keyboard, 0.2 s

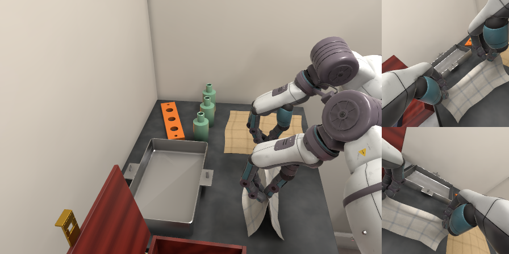R 184 507 668, 1 100 -1, -94 1 34, 0, tips 22 59 150, 30 74 154, 5 70 153. L 153 507 484, 0 100 0, 94 0 -34, 0, tips 23 -63 150, 30 -81 153, 6 -75 153. Base. Camera 622, -2 57 82, 100 3 0

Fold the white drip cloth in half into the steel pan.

R> a12 r42 w3 q2 L> a9 r42 w2 q2
